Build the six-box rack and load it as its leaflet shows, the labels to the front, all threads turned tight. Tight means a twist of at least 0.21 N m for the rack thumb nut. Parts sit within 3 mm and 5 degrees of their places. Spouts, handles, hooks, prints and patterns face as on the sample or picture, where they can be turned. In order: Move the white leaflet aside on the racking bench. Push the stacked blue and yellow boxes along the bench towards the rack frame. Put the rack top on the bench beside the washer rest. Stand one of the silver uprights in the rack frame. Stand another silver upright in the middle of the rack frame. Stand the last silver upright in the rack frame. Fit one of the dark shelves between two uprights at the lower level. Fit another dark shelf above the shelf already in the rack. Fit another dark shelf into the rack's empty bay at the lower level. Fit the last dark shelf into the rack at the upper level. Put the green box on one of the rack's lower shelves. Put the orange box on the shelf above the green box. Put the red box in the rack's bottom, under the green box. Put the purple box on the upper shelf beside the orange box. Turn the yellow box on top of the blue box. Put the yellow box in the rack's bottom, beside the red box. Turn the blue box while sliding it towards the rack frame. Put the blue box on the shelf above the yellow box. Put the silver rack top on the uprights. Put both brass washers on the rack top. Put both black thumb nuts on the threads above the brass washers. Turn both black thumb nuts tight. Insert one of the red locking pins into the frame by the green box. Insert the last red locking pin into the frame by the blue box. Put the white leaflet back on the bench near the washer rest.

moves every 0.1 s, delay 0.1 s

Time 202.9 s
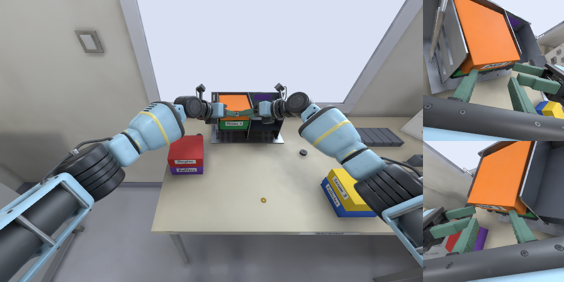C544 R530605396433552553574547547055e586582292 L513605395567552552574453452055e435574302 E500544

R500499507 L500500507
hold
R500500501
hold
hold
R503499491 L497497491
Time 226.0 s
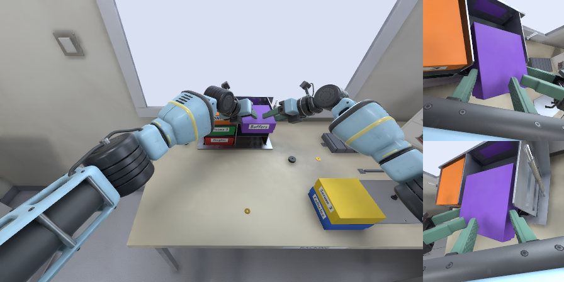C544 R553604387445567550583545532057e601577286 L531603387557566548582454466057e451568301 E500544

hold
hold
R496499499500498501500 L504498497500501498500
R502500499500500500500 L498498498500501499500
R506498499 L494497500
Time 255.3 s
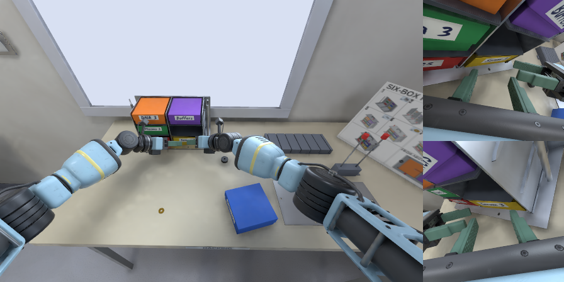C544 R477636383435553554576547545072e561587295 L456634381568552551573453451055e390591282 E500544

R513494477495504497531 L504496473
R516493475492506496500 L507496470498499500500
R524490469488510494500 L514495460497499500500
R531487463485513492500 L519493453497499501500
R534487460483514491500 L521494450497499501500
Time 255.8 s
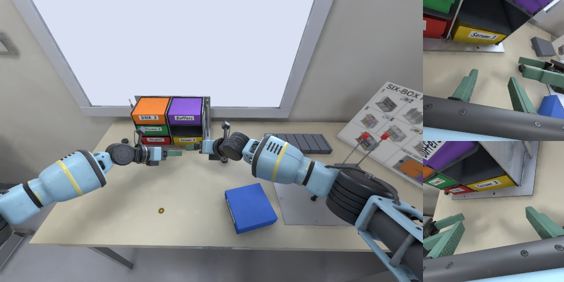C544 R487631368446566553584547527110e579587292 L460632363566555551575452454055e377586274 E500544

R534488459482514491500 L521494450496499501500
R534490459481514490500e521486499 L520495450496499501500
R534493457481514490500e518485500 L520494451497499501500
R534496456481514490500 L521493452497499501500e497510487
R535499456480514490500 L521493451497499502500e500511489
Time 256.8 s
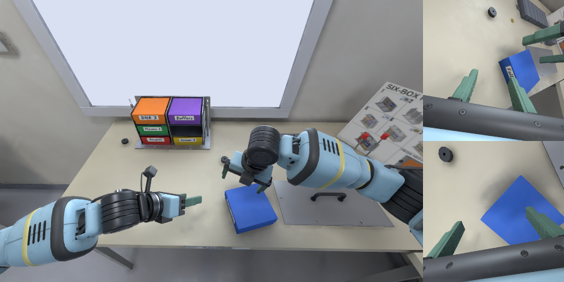C544 R523626323494599512590511457110e598578288 L482626309561565546580452463055e376599261 E500544

R514501479490506496500 L509498478498499501500
R506500490495503498500 L504499490
hold
R500500500 L500500500
hold
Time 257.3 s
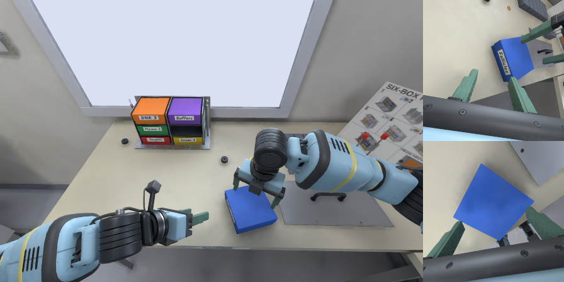C544 R528627315499600500586501450110e599578287 L485625301559567545581452465055e378601260 E500544

hold
hold
L501501500
hold
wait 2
R498512500
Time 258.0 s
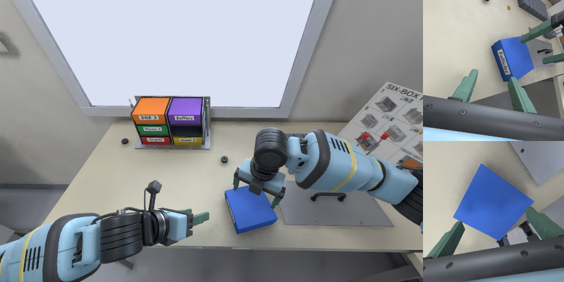C544 R528627315499600500586501450110e599578287 L485625301559567545581452465055e378601260 E500544

R497524500
R497528500
R497524500
R498519500
R499514500
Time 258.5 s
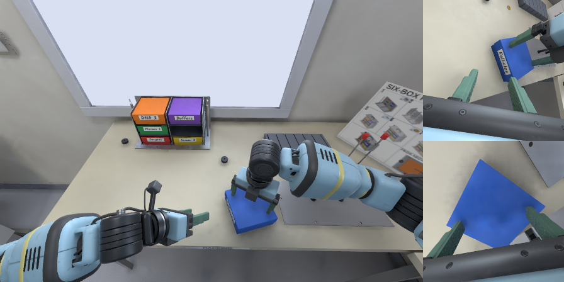C544 R526638315500600500586500450110e598583285 L485625301559567545581452465055e378601260 E500544

R501510499
R499510500499499500500 L500501500
R492510504499491500500
R483510509499481500500
R477509512499473500500
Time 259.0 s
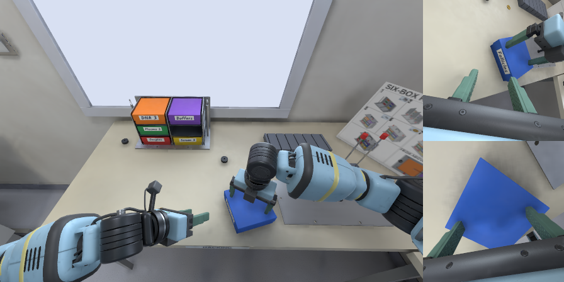C543 R524639317499600501591501458110e594583288 L485626301559567545581452465055e378602261 E500544

R474510513499468500500e474496515
R473510514499467500500
R473510514499467500500
R472510514499467500500
R472510513498466500500
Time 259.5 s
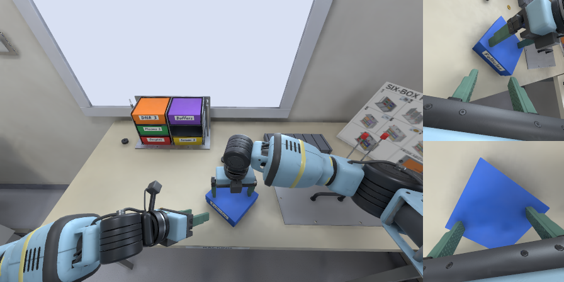C543 R509639325500600501599500514110e579580296 L485625301559567545581452465055e378602261 E500544

R471510513499466500500
R472510514499467500500
R477510512499472500500
R482510508499478500500e477496503
R490510504498488500500
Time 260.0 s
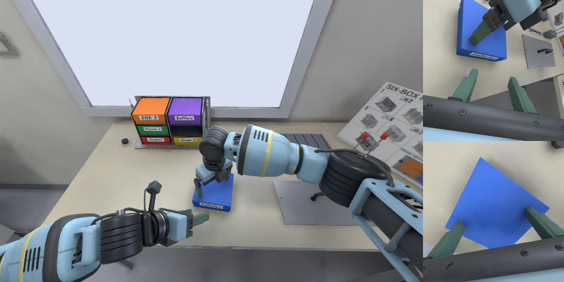C543 R495639333500600501576500565110e563576300 L485625301559567545581452465055e378601261 E500544

R498510501498496500500
hold
hold
R501500499 L499499506
R501490499499500501460 L498499510
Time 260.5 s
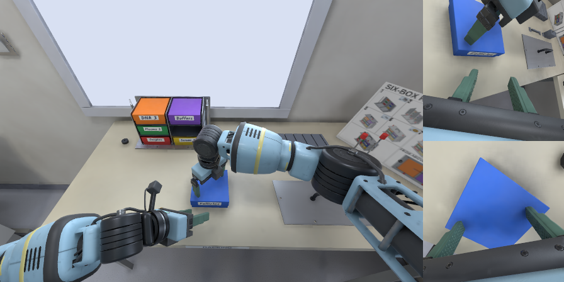C543 R493639334500600501571500570110e562576300 L485626301559567545580452465055e378601261 E500544

R504483497502504508460 L496498513
R508481494506510515460 L496498515
R512487492507513518465 L496499518500501500500
R512490493508514519500 L495498522
R512492493508515520500 L494498524
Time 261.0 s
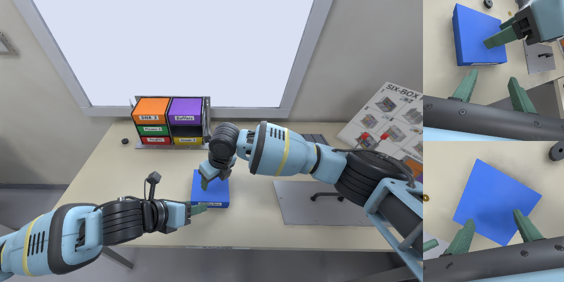C543 R497631331479597511580510559055e582579295 L483624310560567545580452464055e377598264 E500544

R512492493508515520500 L494498523
R512491493508515520500 L494499522
R512490493508514520500 L494498521
R513491493508514519500 L495499518501501500500
R512491494507513518500e530512469 L496499515e498492506
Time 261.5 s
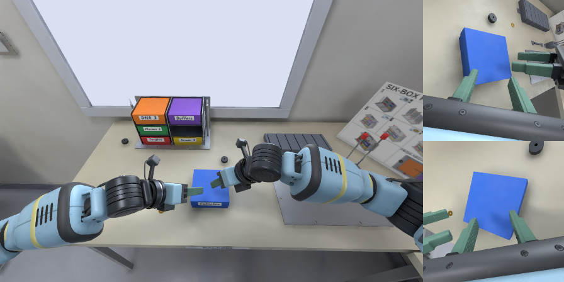C544 R504626327452580535585534540055e604587279 L480623322560566545580452464055e376594267 E500544

R510493496506510515500 L497500511
R507495497504507510500 L497499509
R503498498502504505500 L499500505
R501500500
hold
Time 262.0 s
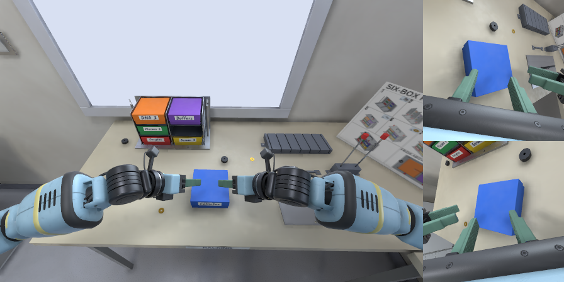C544 R508622325443567548582548531055e611590270 L479622327560566545580452463055e376592269 E500544

R500501500500500500500
hold
R500500500
R500502500 L500503499
R499512500 L501513498
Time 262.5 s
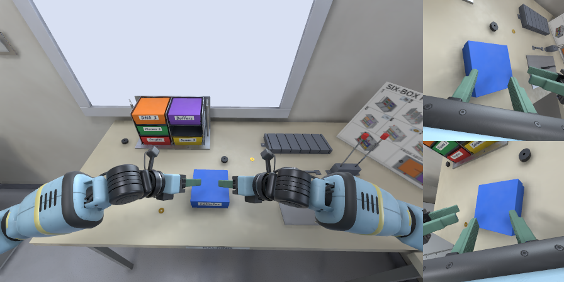C544 R508623325443566548582548531055e611590270 L479622326560566545580452463055e376592269 E500544

R497524500 L502524497499500500500
R496532500 L504532497
R495535500 L506533497500499499500
R493526500 L508524497
R491513500 L509513499
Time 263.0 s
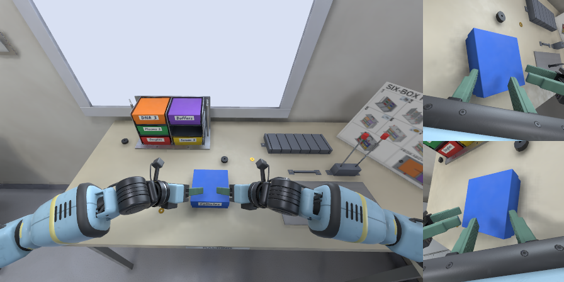C544 R506637325443567548582548531055e607598267 L481636325560566545580451464055e380599265 E500544

R490504500 L510505500
R489502499500499501500e493502505 L511502499
R489502499 L511502499499501499500
hold
hold
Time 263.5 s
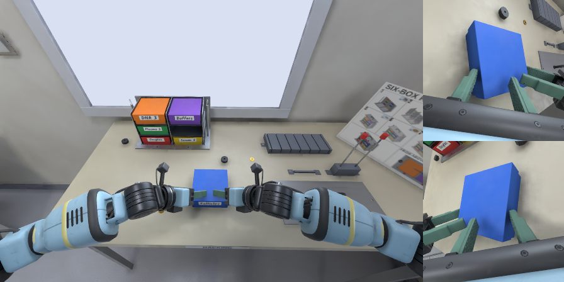C543 R504638326445567550583546530057e605598269 L483638326558567546582454465057e382601266 E500544

hold
R490493500 L508493500
R488485502 L506485502
R483479510 L500479510
R477480518 L494481518e493482511
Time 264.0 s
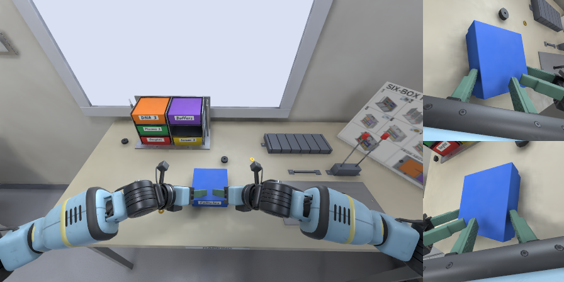C544 R503635327445568549584546530057e604597271 L482635326558568546582454466057e381598267 E500544

R471482527501497503500 L488483527501502497500
R467482532 L484484532
R465482534 L483484534501502497500
R465481534502498503500e467489526 L482483535
R465482534 L482483535502502497500
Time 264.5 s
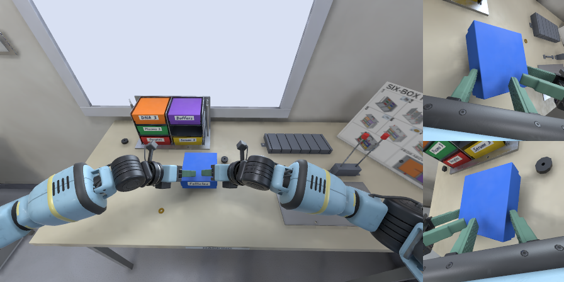C544 R492627343445568549584546530057e590593284 L470627343557567546582454466057e376588272 E500544

R465482534 L482483535
R467484531501497503500 L484485532
R470484527 L487486528
R475487520 L493489521
R480490513501498503500 L498491514501502498500
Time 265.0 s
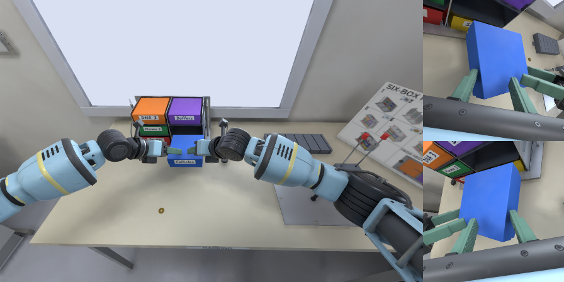C544 R479620361445567550583545532057e574587293 L458620360558566547582454466057e376581276 E500544

R486493506 L503494506
L507497501
R491496498 L509498499
hold
R491496499 L509497499
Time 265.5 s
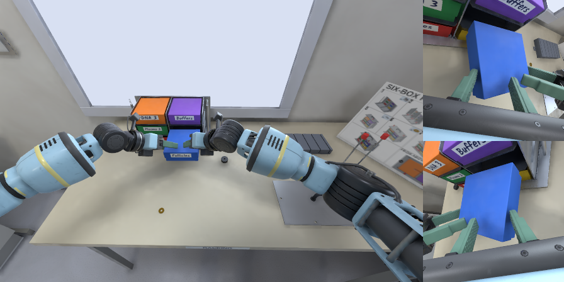C544 R477619364445567550583545532057e572586294 L456619364557566548582454466057e376581277 E500544

R491496504500498503500 L509497504500503498500
R491495508500498504500 L509496509499503498500
R492495506500498504500 L510496507
hold
hold
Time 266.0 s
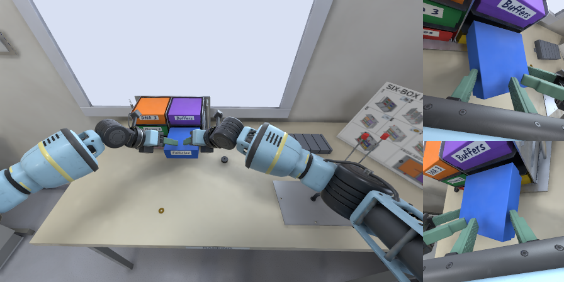C544 R477619367444566550583546531057e570585295 L456618367557567547582454466057e379581279 E500544

R491496497
hold
hold
R491497503e496496503 L509498503500502498500
R491497510 L509498510
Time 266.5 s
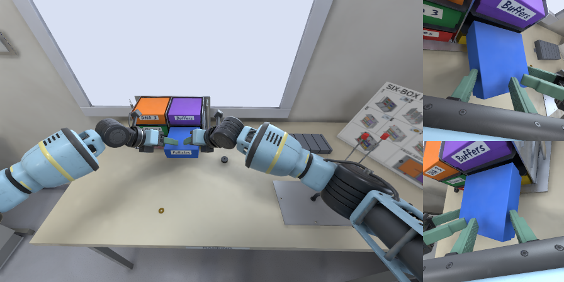C544 R477618368444566550583546531057e570584296 L456618368557567547582454466057e379581279 E500544

R491496518500497503500 L510498518501502498500
R492496524 L510498524
R491495527 L510498528
R491496528 L510499529
R491496525 L510498526500502498500e525496518
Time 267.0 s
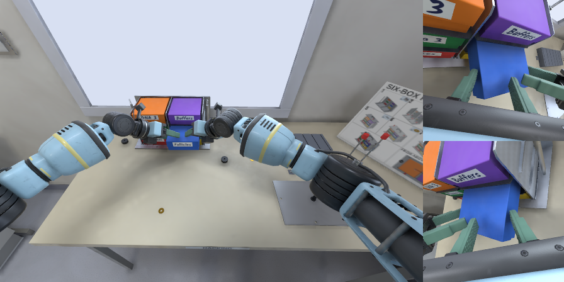C544 R477618382444567549583546532057e561580298 L456618381557567548582455466057e389581287 E500544

R491496521 L510498521
R491496512501498503500 L510498512
R491496503 L510499503
R491497498 L510500498
R490498497
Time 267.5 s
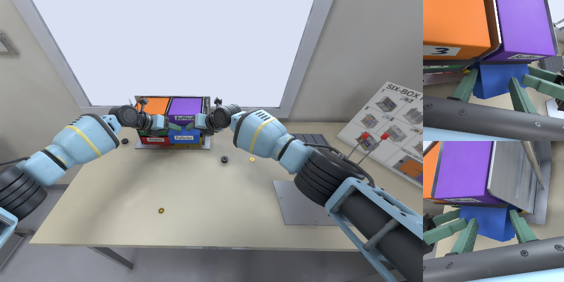C544 R477619388444566549583547532057e554578299 L456618388557567548582455466057e394579291 E500544

L510500497
R490497497
L509500498
hold
R491497497
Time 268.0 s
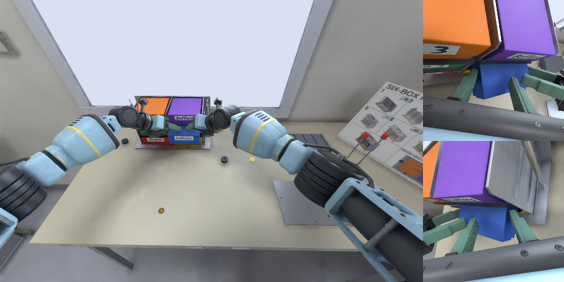C544 R477619388444566550583546532057e554578299 L456618388557567548582455466057e394580290 E500544

R496498499500499502500 L505501498499502498500
R501499500500500500500 L499502499500500499500
R505498501 L495501500500500500500
R509497500 L491499499
R509498492502499502500 L492497493502502498500
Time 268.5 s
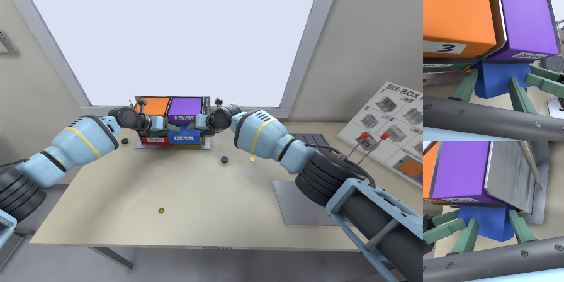C544 R480619388444566550583546532055e556578299 L454619387556567548583455466055e393580290 E500544

R505498482505497503500e531509495 L495498483504503496500
R503498474507496504500 L496497475506504495500
R503497469508496505500 L496495470508505494500
R498501470507496505500 L502499471508505494500
R491504475506496504500 L509503476506504495500
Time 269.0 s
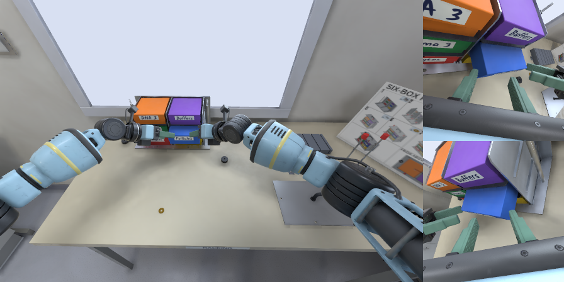C543 R481618375436556553577547542055e573586294 L452618375565556551576453455055e381585278 E500544

R485507486504498502500 L515506486503503497500
R483509494 L516509494e503503501
R487506499 L512506499
L505502500
R499500500
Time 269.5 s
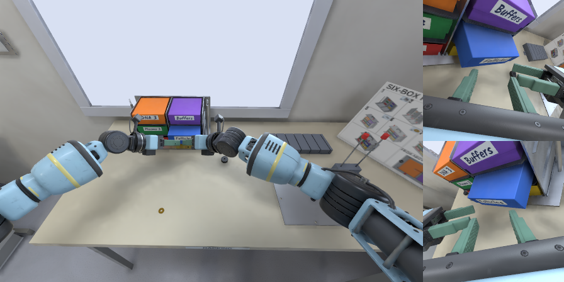C544 R474621371435553554576547546055e570590292 L458621371568553551573452452055e381587277 E500544

hold
hold
R501500505500499500500 L500500505501500500500
R502499510 L500499511
R501498513 L500498514
R500499513 L500499514
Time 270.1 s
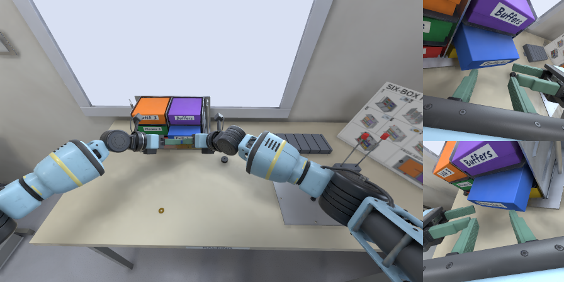C544 R475621374434553554575547546055e569588294 L458620374568552551573453451055e383587279 E500544

R500500513 L500500513
R501500512 L500500513
R501500513500500501500 L501499513
R501499513e492492505 L501500513
R500499513 L501500513
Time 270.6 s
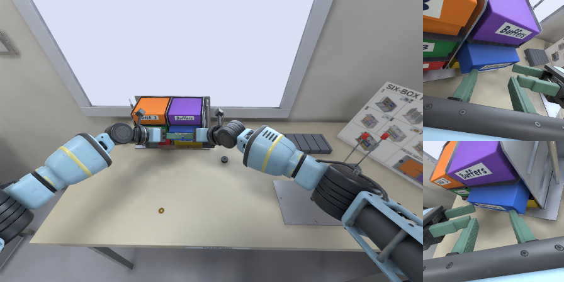C544 R475621381434552554575548546055e564585296 L458620381568552551573453451055e389587283 E500544

R501499512 L500500513
R500500508 L500500509
hold
hold
hold
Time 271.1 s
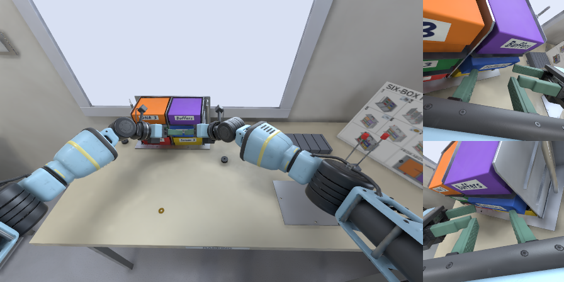C544 R475621385434552554575548546055e562584297 L459620385568552551573453451055e392587285 E500544

R501500503 L501500503
R501500507 L501500506
R501500508 L501500508
R500500507 L501500507
L501500504
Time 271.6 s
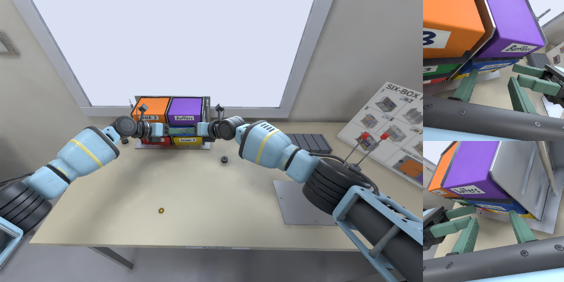C544 R476621387434552554575548546055e559583297 L459620388568552551573452451055e395587287 E500544

R500500501 L500500502
hold
hold
R504498490 L499499496
R509496478500499499490 L497498491
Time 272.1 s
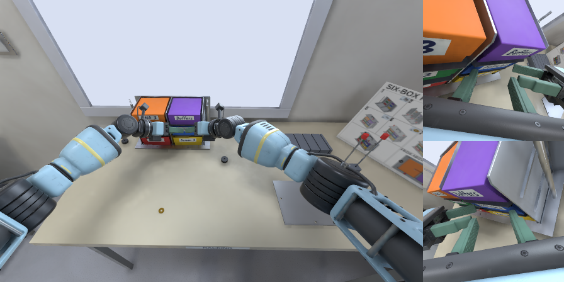C544 R476620386434552554575548546055e561583297 L459620388568552551573453451055e395587287 E500544

R521497470500496495500e543499496 L496496485500500501500
R533499468501493492500e548494494 L495495482500501501540
R543501472501490488500 L493492480501502502540
R548504476501488486500 L492489478501504503540
R550505477502488486500 L490487478501506505540
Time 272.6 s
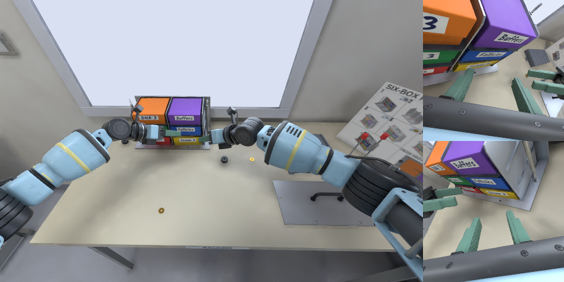C544 R494620371437562546575534557045e585580293 L456616378568554550573456448083e385586281 E500544

R550505477502487485500 L489483480502508507527e480486492
R550504478501487485500 L489481481503509507500e482483494
R551504478501487485500 L488482481502509507500e484485494
R551504478502487485500 L488482482502509508500
R551505478501488485500 L489482482502509508500
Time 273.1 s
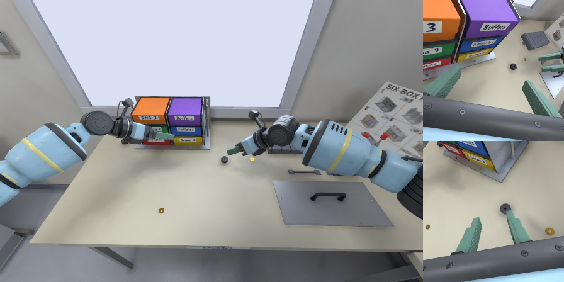C544 R521622359447577535566512574045e605573285 L449607367567561542570468436110e375578277 E500544

R551504479501488486500e529484482 L489481482502509508500
R551504479501487486500e527483481 L488482481502509508500
R551503479502487485500 L488482481502509508500
R551503479502488485500 L488481482503509507500
R551504479501488485500 L488482482502509507500
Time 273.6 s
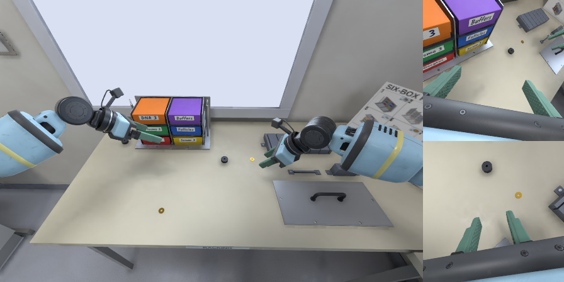C544 R549625347463589528549493587045e619566274 L443597357564569534561481423110e368571273 E500544

R551503479501488485500 L488482482502509508500
R551503480502488486500 L489482482502509508500
R551504480502488486500 L488482482502509508500
R552504479501488485500 L488482482502509508500
R551503479501489485500e516488474 L489483483502508507500
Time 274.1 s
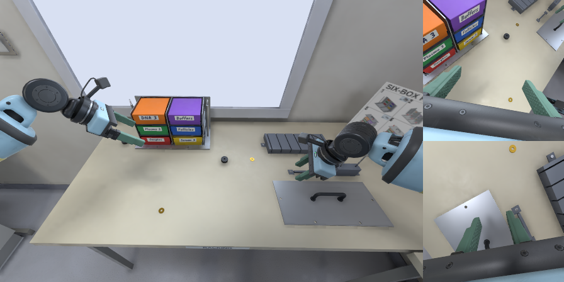C544 R577627335483595524524480595045e630561260 L436587347558577527550493413110e364564270 E500544

R550502481502489486500e515488473 L491486486502507506500
R547502482502489487500 L492488488502506505500
R538502485501491489500 L494491491501505504500
R527501490501494492500 L495493493500504503500
R514501495500497496500
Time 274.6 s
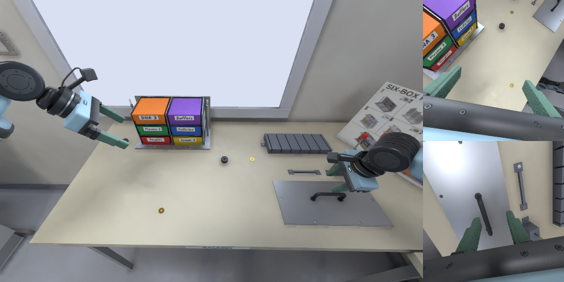C543 R599627327500597526502474597045e636557247 L432581341554581524540500409110e362560267 E500544

hold
hold
L500500500
R500502500
R502511497500501500500
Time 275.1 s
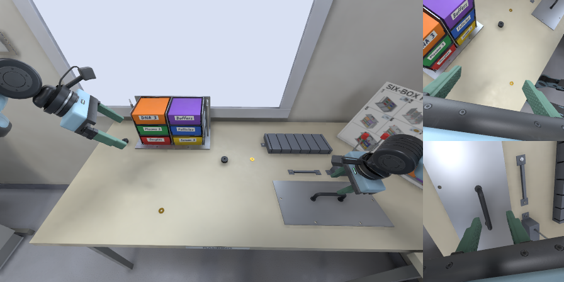C544 R600628326500597525501475597045e636557246 L432581340554581523540500408110e362560267 E500544

R504523495
R504529497501501500500
R503531500501501500500
R502528503
R500523505
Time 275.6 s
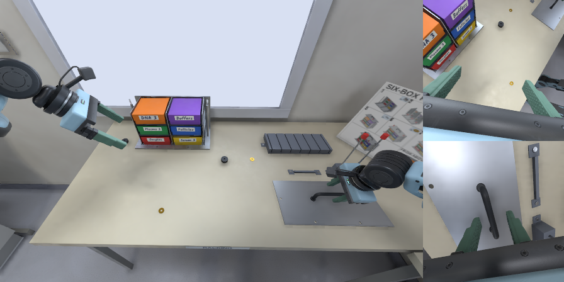C544 R602642325501597526503474597045e635561248 L432581340554581523540500408110e362560267 E500544

R500513503
hold
hold
R500499500500501500460
R500500501500501500460
